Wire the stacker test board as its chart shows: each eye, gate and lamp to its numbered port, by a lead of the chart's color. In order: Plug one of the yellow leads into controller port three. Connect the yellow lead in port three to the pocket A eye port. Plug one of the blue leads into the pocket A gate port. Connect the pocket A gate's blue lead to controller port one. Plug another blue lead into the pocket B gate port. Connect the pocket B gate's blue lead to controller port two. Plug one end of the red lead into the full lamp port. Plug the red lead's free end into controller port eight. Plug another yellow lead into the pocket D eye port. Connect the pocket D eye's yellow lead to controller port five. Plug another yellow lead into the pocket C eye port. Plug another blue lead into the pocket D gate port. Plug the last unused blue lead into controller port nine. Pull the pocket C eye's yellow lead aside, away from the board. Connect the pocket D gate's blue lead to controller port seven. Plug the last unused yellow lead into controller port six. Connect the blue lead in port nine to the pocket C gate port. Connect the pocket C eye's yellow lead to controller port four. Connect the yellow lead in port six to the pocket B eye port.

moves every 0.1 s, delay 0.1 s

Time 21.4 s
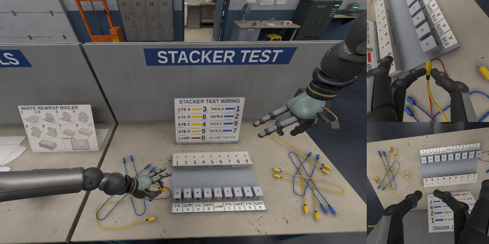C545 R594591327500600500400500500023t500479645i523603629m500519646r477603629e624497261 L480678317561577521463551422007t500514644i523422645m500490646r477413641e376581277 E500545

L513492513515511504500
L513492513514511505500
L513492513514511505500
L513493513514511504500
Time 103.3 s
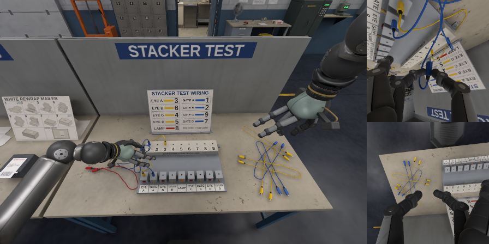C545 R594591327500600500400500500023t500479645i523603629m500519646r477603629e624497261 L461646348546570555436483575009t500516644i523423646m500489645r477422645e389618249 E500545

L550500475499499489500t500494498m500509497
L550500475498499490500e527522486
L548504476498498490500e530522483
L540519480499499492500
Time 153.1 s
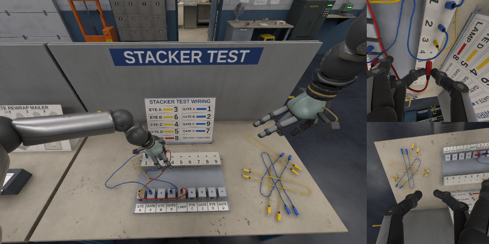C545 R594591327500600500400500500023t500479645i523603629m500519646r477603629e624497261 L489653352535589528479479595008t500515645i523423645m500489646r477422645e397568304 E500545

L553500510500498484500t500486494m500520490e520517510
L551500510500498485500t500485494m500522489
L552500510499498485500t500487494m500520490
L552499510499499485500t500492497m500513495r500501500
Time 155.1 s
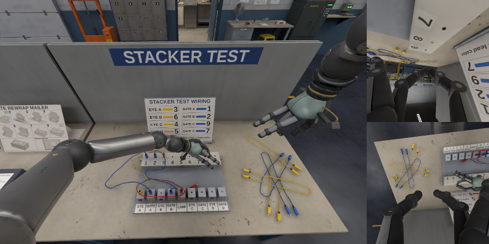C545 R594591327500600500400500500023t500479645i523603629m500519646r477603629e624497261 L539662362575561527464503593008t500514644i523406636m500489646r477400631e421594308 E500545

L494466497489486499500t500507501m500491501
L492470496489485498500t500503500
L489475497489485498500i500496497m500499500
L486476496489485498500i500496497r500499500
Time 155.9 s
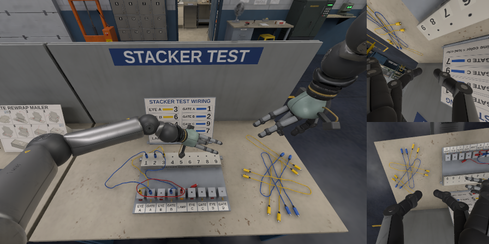C545 R594591327500600500400500500023t500479645i523603629m500519646r477603629e624497261 L528640360564568537429533562023t500521645i523399631m500480647r477397629e410588307 E500545

L473493493490484497500i500498498
L473496493491484497500
L473498492491484497500
L473498493491484496500
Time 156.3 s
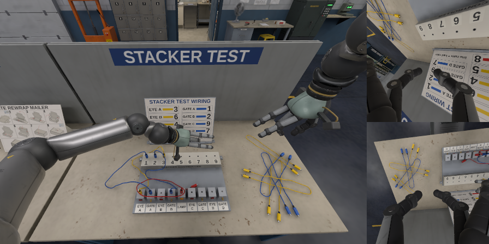C545 R594591327500600500400500500023t500479645i523603629m500519646r477603629e624497261 L516638357557571542418544537023t500521645i523397629m500480647r477397629e402588302 E500545

L473499493492484496500
L472499493492483496500
L472500492492483496500e485496489
L473499492492484496500
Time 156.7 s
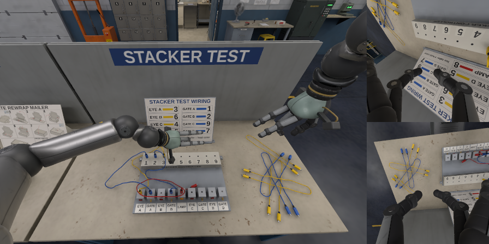C545 R594591327500600500400500500023t500479645i523603629m500519646r477603629e624497261 L504639355550573547415552510023t500521645i523397629m500480647r477397629e395587297 E500545

L474499493493484495500
L473499493493483495500
L473499493493483495500
L473499493494483495500
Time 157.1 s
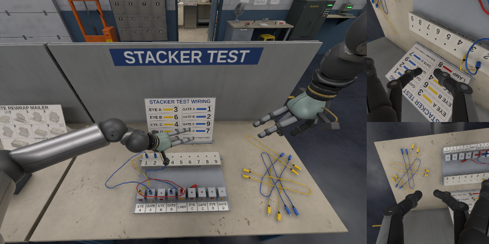C545 R594591327500600500400500500023t500479645i523603629m500519646r477603629e624497261 L492639352544575551421558483023t500521645i523397629m500480647r477397629e388586291 E500545

L473500493494483495500
L473499493494483495500
L473499493495483495500
L473499493496483495500
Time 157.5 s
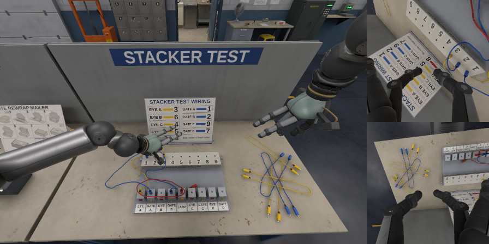C545 R594591327500600500400500500023t500479645i523603629m500519646r477603629e624497261 L482639350537576554431561461023t500521645i523397629m500480647r477397629e384585287 E500545

L473499493496482494500
L474500492496483494500
L473501492496483494500e487492486
L474504493496483493500e489492485
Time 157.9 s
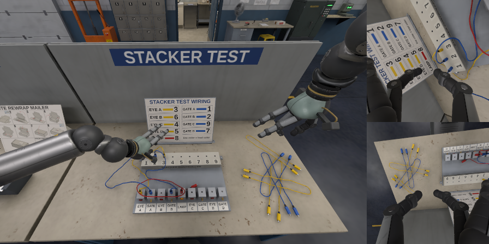C545 R594591327500600500400500500023t500479645i523603629m500519646r477603629e624497261 L470639347529576558450563441023t500521645i523397629m500480647r477397629e378583280 E500545

L477509494497483493500
L481514495498485495500
L487517496498489496500
L493515497499493498500
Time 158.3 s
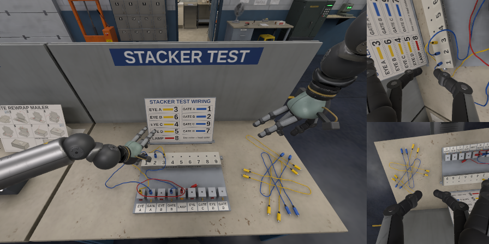C545 R594591327500600500400500500023t500479645i523603629m500519646r477603629e624497261 L460645346522577560472564428023t500521645i523397629m500480647r477397629e373582272 E500545

L497508498500497499500
hold
hold
hold
B494500500
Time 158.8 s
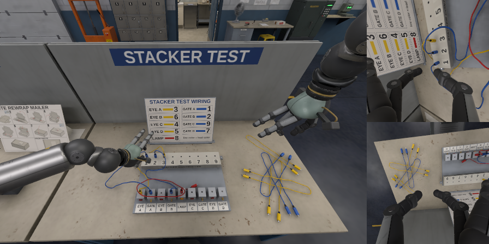C545 R594591327500600500400500500023t500479645i523603629m500519646r477603629e624497261 L459647345521577561475564428023t500521645i523397629m500480647r477397629e373583271 E500545

B482500500
B467500500
L500497493 B455499500
B446499500
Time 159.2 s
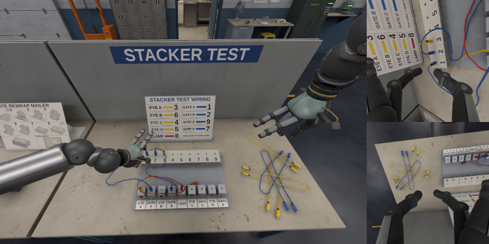C545 R594591325500600499400500500023t500479645i523603629m500519646r477603629e625496257 L459647343521577560475564427023t500521645i523397629m500480647r477397629e373582267 E500545

B441499500
B440500500
B444499500
B452499500
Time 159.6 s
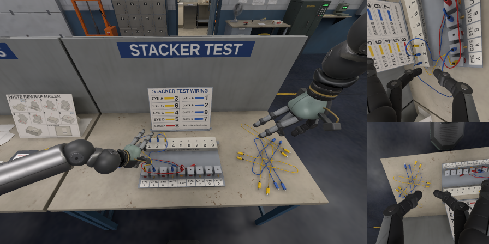C545 R594590327500600501400500500023t500479645i523603629m500519646r477603629e624497262 L459646345521576561475565428023t500521645i523397629m500480647r477397629e372583272 E500545

B465500500
B479500500
B492500500
hold
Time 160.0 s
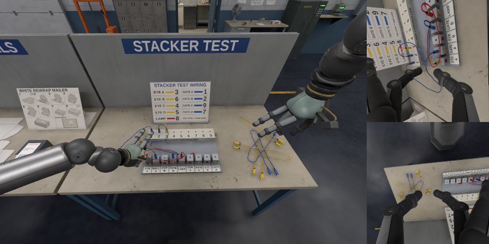C545 R594590328500600501400500500023t500479645i523603629m500519646r477603629e624497264 L459647347521576561475565428023t500521645i523397629m500480647r477397629e373583273 E500545

hold
hold
hold
hold
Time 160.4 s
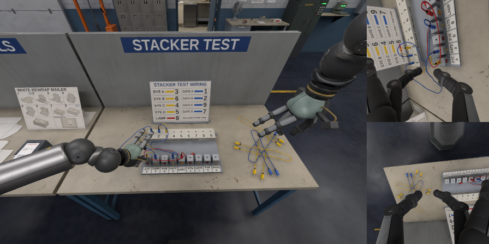C545 R594591327500600500400500500023t500479645i523603629m500519646r477603629e624497260 L459647345521577560475564427023t500521645i523397629m500480647r477397629e373583269 E500545

hold
hold
hold
hold
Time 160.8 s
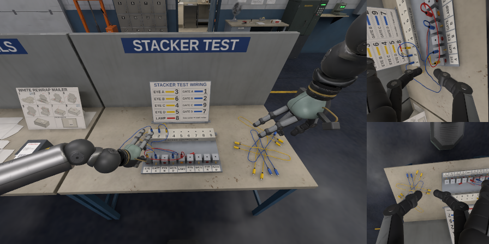C545 R594591327500600500400500500023t500479645i523603629m500519646r477603629e624497262 L459647346521577561475564428023t500521645i523397629m500480647r477397629e373583271 E500545

L500510502
L500522503
L500533505
L500537507
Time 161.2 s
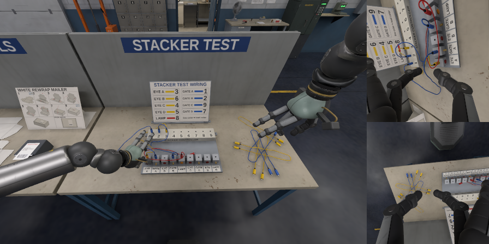C545 R594591327500600500400500500023t500479645i523603629m500519646r477603629e624497261 L459652346521577560475564427023t500521645i523397629m500480647r477397629e373585270 E500545

L500540508
L500538508
L501531506
L501521504e506508504
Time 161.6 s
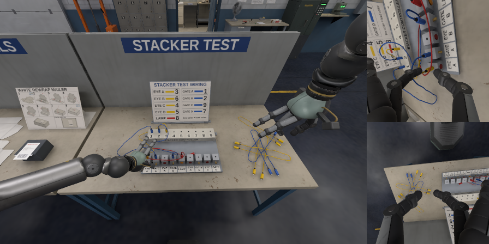C545 R594591327500600500400500500023t500479645i523603629m500519646r477603629e624497261 L459669351521577560475564427023t500521645i523397629m500480647r477397629e377593269 E500545

L500510501
hold
hold
hold
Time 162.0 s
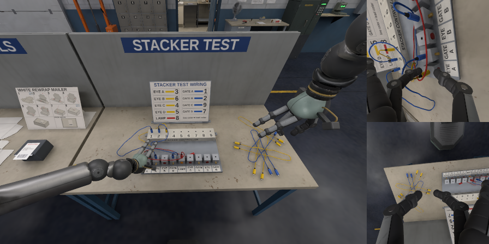C545 R594591327500600500400500500023t500479645i523603629m500519646r477603629e624497261 L459675352521577561475564428023t500521645i523397629m500480647r477397629e378595270 E500545

hold
L500505504
L500511509
L500514508
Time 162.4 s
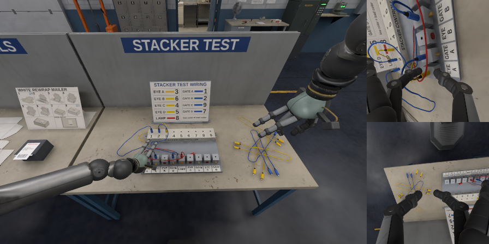C545 R594591327500600500400500500023t500479645i523603629m500519646r477603629e624497261 L460676353521577561475564428023t500521645i523397629m500480647r477397629e379595270 E500545

L500514505
L501513502
L500511499
L499506498
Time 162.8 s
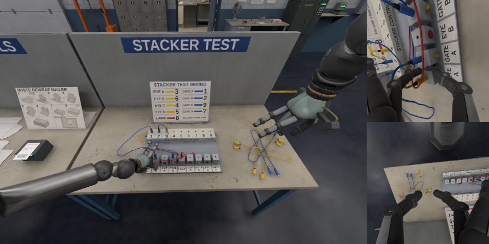C545 R594591327500600500400500500023t500479645i523603629m500519646r477603629e624497261 L460683355521577561475564428023t500521645i523397629m500480647r477397629e382599271 E500545

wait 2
Lt500499500m500502500
L500499499t500496500m500505500
L500499498
L500500497t500496500m500505500
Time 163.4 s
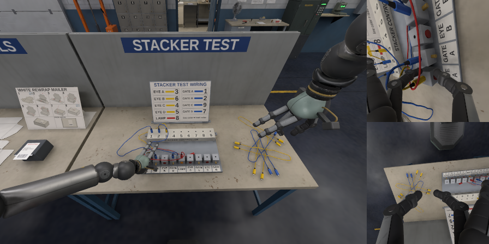C545 R594591327500600500400500500023t500479645i523603629m500519646r477603629e624497261 L460684355521577561475564428021t500520645i523397629m500482647r477397629e382599271 E500545

Lt500496500m500505500
L500499498t500496500m500505500
L500499498t500496500m500505500
L500499497t500496500m500505500
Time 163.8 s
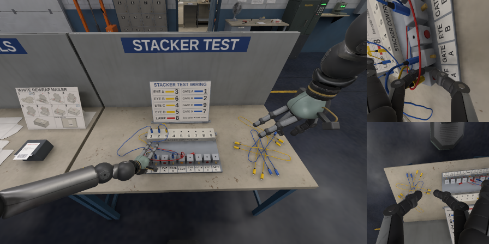C545 R594591327500600500400500500023t500479645i523603629m500519646r477603629e624497261 L460684355521577561475564428011t500516645i523397629m500488647r477397629e382599271 E500545

Lt500496500m500505500
L500499498t500496500m500505500
L500499498t500496500m500505500
Lt500495500m500506500
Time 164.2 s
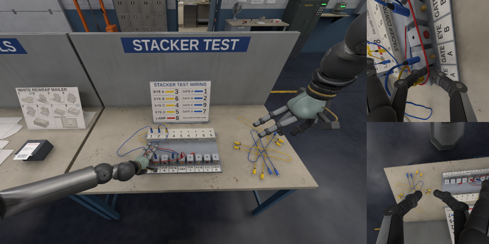C545 R594591327500600500400500500023t500479645i523603629m500519646r477603629e624497261 L460684354521577561475564428002t500512645i523397629m500492647r477397629e381599271 E500545

Lt500494500m500507500
Lt500496499m500504499
Lt500491496i500502502m500513494r500501501
Lt500484493i500506505m500523488r500504504
Lt500479490m500529483r500506505
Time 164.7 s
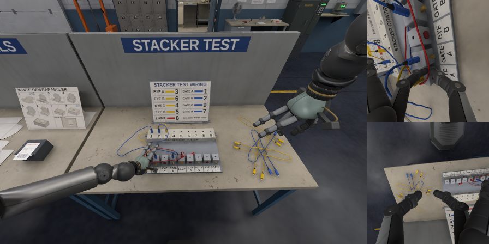C545 R594591327500600500400500500023t500479645i523603629m500519646r477603629e624497261 L460684354521577561475564428001t500512646i523399630m500494648r477398630e381599271 E500545

Li500506505r500507506
Li500506505r500506505
Li500506505r500506505
Li500507505r500507505
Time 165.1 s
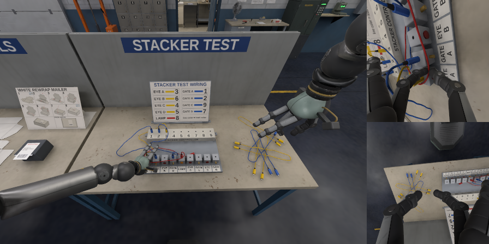C545 R594591327500600500400500500023t500479645i523603629m500519646r477603629e624497261 L460684354521577561475564428000t500512646i523406636m500494648r477405636e381599271 E500545

Li500507504
Li500504503
Li500505503r500503502
Li500505503r500504502
